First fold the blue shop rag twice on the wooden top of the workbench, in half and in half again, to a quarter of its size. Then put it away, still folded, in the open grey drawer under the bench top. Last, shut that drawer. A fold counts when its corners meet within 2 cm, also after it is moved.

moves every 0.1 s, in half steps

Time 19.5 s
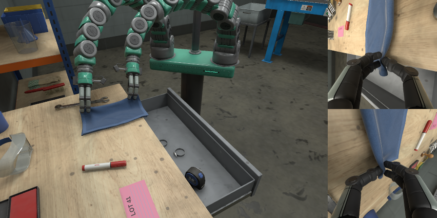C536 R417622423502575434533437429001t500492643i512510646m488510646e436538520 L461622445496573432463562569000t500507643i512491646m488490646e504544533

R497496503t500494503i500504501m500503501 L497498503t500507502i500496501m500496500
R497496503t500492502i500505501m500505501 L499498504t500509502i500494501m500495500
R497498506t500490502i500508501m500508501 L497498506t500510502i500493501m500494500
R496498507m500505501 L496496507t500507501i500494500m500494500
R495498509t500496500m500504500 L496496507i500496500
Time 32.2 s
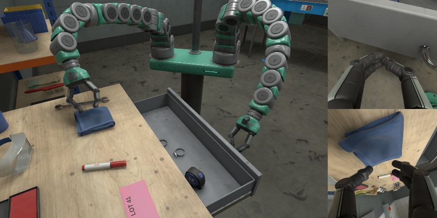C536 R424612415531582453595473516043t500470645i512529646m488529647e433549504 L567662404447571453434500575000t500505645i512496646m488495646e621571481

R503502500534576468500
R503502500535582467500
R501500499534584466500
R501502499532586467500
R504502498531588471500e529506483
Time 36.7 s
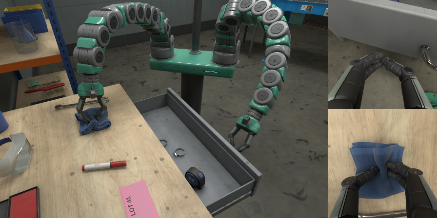C536 R426626414491595471411479459013t500486643i512515645m488516645e454548493 L567662404447571453434500575000t500505645i512496646m488495646e621571481

Rt500505499i500496499
hold
Rm500494499
Rt500506499i500495499
Rt500506498m500493498
hold
Rt500507498i500494499m500493498
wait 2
R501498499i500494498m500492498
R501490499
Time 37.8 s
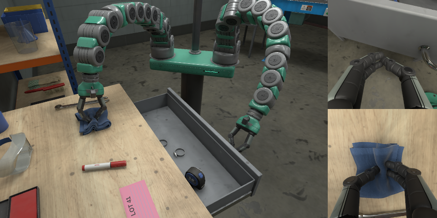C536 R426625415491595471411479459011t500487644i512514646m488515646e454548493 L567662404447571453434500575000t500505645i512496646m488495646e621571481

R504476501
R509464502t500508497i500494498m500492497
R516454506i500494498
R522452512
R519460509
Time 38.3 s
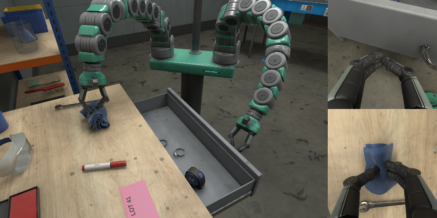C536 R430615416491595471411479459011t500487644i512513646m488515646e457541496 L567662404447571453434500575000t500505645i512496646m488495646e621571481

R512472505
R506486503
hold
hold
hold
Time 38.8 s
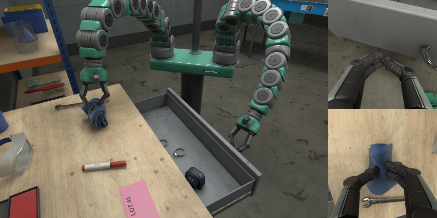C536 R431612417491595471411479459010t500487644i512513646m488515646e458539497 L567662404447571453434500575000t500505645i512496646m488495646e621571481

hold
hold
hold
R510494504501500499500
R525486509503500497500
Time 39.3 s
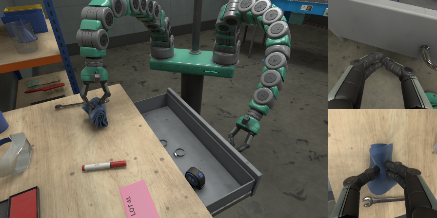C536 R432612417491595471411480459010t500487644i512513646m488515646e458538497 L567662404447571453434500575000t500505645i512496646m488495646e621571481

R550476516504500493500
R571468523504500490500
R586470526505500488500
R594478527506500487500
R602488527505500486500
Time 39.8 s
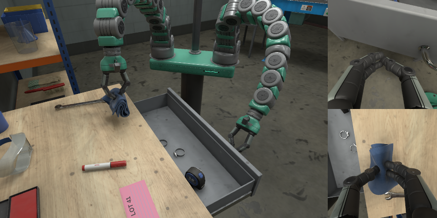C536 R451605423499597474410488459010t500486644i512513646m488514646e467529502 L567662404447571453434500575000t500505645i512496646m488495646e621571481

R605496524504500487500
R608502524502498486500
R605504521502498486500
R600520517502500486500
R591534512501500487500
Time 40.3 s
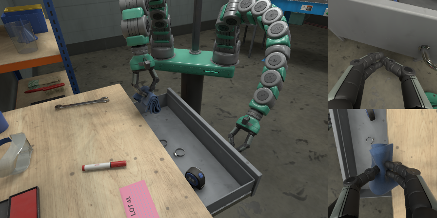C536 R483608430512596476409501458010t500486644i512513646m488514646e479523507 L567662404447571453434500575000t500505645i512496646m488495646e621571481

R581550505501500487500
R574564502499498486500
R561572498498498487500m500493498
R548578497498500490500
R528586501498500493500
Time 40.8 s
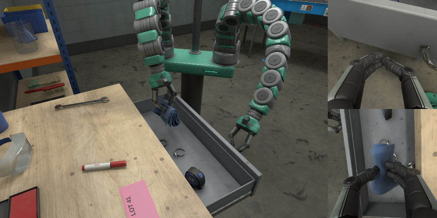C536 R500627430522594475410510458010t500486644i512513646m488514646e484531504 L567662404447571453434500575000t500505645i512496646m488495646e621571481

R514586502496500496500
R502584510494500497500
R494576519
R489564528
R485556538
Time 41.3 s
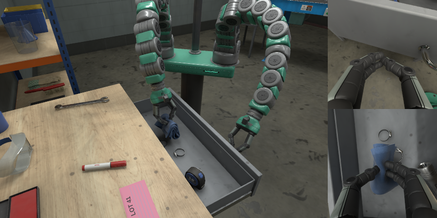C536 R500646433524593473410510457010t500486644i512513646m488513646e482541502 L567662404447571453434500575000t500505645i512496646m488495646e621571481

R485542540
R487534545500500503500
R488526546502500504500
R488518546503500505500
R488514546503502508500
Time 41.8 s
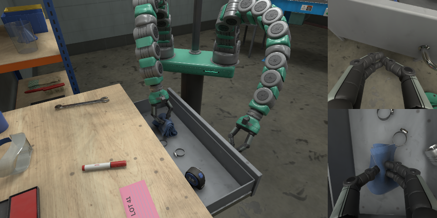C536 R496655447520594473410508458010t500486644i512513646m488513646e479542506 L567662404447571453434500575000t500505645i512496646m488495646e621571481

R490514544502502510500
R491518543501500514500m500493498
R491520540498500517500
R491518540500502518500i500494498
R488518537500502521500t500509497
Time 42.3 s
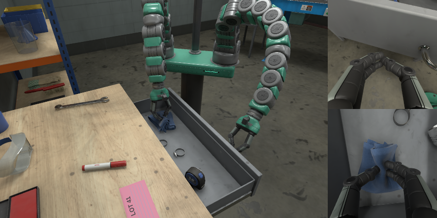C536 R493660457508596473409496459010t500487644i512513646m488514646e487540511 L567662404447571453434500575000t500505645i512496646m488495646e621571481

R489518530498500523500
R490518526498500523500m500492497
R493514520500502518500
R495508512499500513500
hold
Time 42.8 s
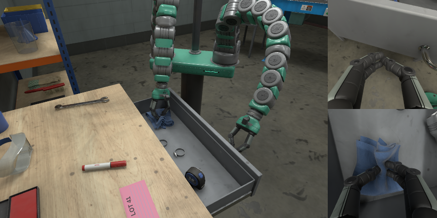C536 R490663464491595471411479459008t500488644i512513646m488514647e502541514 L567662404447571453434500575000t500505645i512496646m488495646e621571481

hold
R500504500
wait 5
R500498497
R498490496
R495480493500502500500
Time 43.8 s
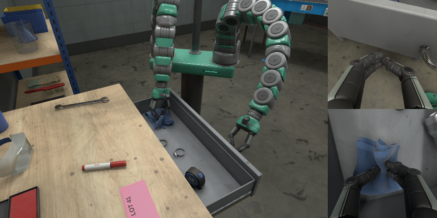C536 R490662464491595471411479459009t500488644i512513646m488514647e503541514 L567662404447571453434500575000t500505645i512496646m488495646e621571481

R489472488
R479474478
R470482470
R464488465
R463490467
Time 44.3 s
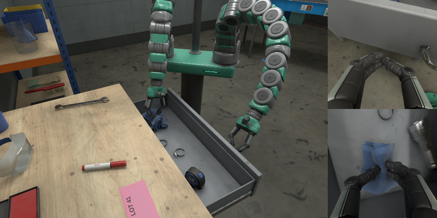C536 R483656457490595471411479460009t500488644i512513646m488514647e498538513 L567662404447571453434500575000t500505645i512496646m488495646e621571481

R472492475
R483494482
R491496492
hold
hold
